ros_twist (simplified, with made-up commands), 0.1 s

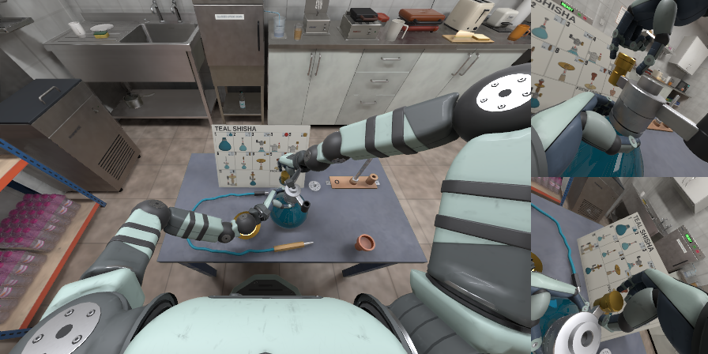R 503 -72 936, 0 0 -100, 83 55 0, 31, tips 13 9 104, 12 69 105, 5 37 63, -8 33 55. L 453 -97 847, 9 -97 -22, -100 -9 0, 50, tips 13 -11 105, 17 -71 105, 4 -76 105, -10 -86 102. Base. Head 0 55. Camera 127 0 1460, 57 0 -82, 0 -100 0

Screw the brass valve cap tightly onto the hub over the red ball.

right_twist: {linear: {x: 0.000, y: 0.000, z: 0.000}, angular: {x: -0.01, y: 0.01, z: 1.88}}
right_gripper: {position: 0.031}
right_thumb: {thumb_x: 0.000, thumb_y: 0.000, thumb_z: 0.000}
right_index: {index_x: 0.000, index_y: 0.000, index_z: 0.000}
right_middle: {middle_x: 0.000, middle_y: 0.000, middle_z: 0.000}
right_ring: {ring_x: 0.000, ring_y: 0.000, ring_z: 0.000}
left_twist: {linear: {x: 0.000, y: -0.004, z: -0.001}, angular: {x: 0.00, y: 0.00, z: 0.00}}
left_gripper: {position: 0.035}
left_thumb: {thumb_x: 0.000, thumb_y: 0.000, thumb_z: 0.000}
left_index: {index_x: 0.000, index_y: 0.000, index_z: 0.000}
left_middle: {middle_x: 0.000, middle_y: 0.000, middle_z: 0.000}
left_ring: {ring_x: 0.000, ring_y: 0.000, ring_z: 0.000}
cmd_vel: {linear: {x: 0.000, y: 0.000}, angular: {z: 0.00}}
head: {pan: 0.00, tilt: 0.00}
